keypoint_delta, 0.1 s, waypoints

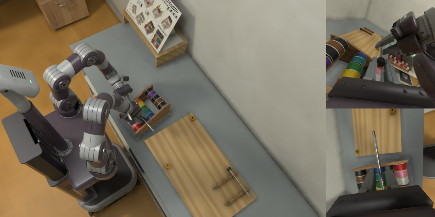R -79 1368 602, 52 85 0, -70 43 -58, 28. L -132 1367 668, 57 26 -78, -73 -28 -62, 23. Base. Camera 1548, 2 90 43, 100 -2 0

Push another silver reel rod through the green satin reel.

R495485495500500500500500500 L498500504517506514483494486 B501499500
